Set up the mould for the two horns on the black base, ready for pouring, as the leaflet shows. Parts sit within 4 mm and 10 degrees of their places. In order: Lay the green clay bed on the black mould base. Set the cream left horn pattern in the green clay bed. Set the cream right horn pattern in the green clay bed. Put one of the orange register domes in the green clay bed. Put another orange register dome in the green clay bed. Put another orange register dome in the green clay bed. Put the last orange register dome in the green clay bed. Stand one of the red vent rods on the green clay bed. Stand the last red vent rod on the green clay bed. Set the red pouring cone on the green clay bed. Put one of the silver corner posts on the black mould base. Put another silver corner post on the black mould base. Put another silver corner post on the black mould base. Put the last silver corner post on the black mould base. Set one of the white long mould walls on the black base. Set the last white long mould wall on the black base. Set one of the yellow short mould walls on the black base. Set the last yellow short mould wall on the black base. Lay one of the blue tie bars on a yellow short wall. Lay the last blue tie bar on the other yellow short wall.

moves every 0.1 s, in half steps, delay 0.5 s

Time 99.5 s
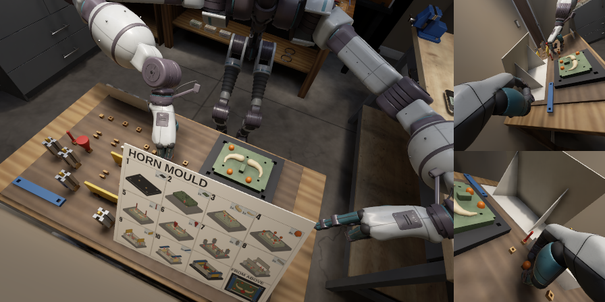C556 R473665354500600497499497400017t521532653i523584655m508555592e392591462 L594635286486599499599514509000t544404617i540364650m508450580e658614387

Rt500504500i501493500
Rt500504500i501494500
Rt500504500i501494500
Rt500504500i500498499
Rt500504500i500499499
Rt499500500i500496499
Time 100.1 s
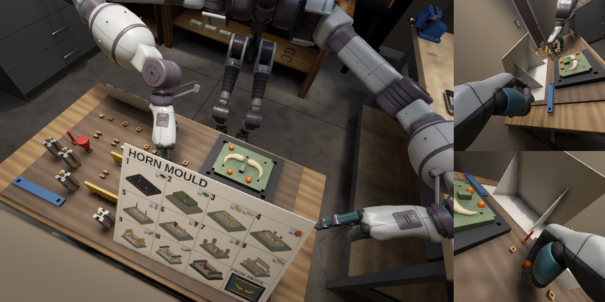C556 R473665354500600496499496400011t521535653i524578655m508555592e392591462 L594635286486599499599514509000t544404617i540364650m508450580e658614387

Rt500505498i501491498m500499499
Rt501510497i502485496m500499496
Rt502513496i503483495
R501498502m500500496
R501488502m500500496
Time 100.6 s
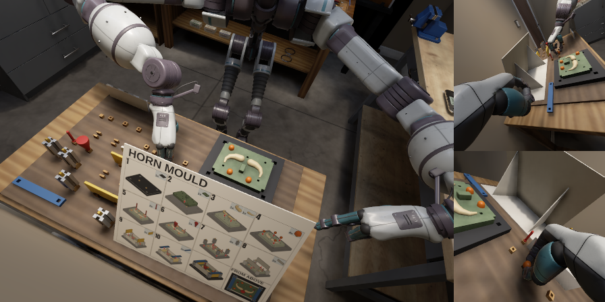C556 R473665354500600496499496400005t522539653i524575655m508555592e392591462 L594635286486599499599514509000t544404617i540364650m508450580e658614387

R502472501t501512497m500500496
R513450502m500500496
R530436501m500500496
R558438497e526462463
R584448493t502514496i502486495m500500496e539458442
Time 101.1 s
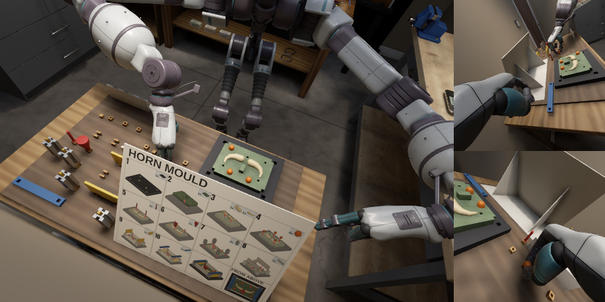C556 R473665354500600496499496400003t522540653i524573655m508554588e392591462 L594635286486599499599514509000t544404617i540364650m508450580e658614387

R600464493e548466429
R606476493e553468426
R607488495m500501498
R607490495
R609496494
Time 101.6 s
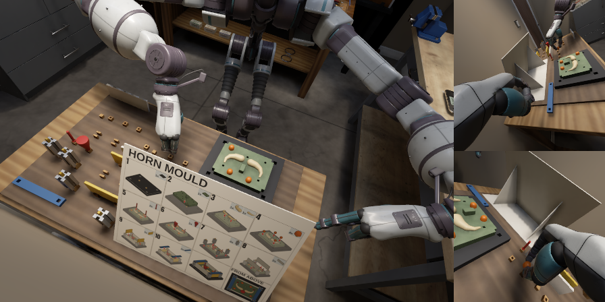C556 R481652354500600496499496400004t521539653i525572655m509554582e396584456 L594635286486599499599514509000t544404617i540364650m508450580e658614387

R611498494e575480423
R609502494e580480426
R609502494e581484429
R607504495e582490433
R605506495e585496437
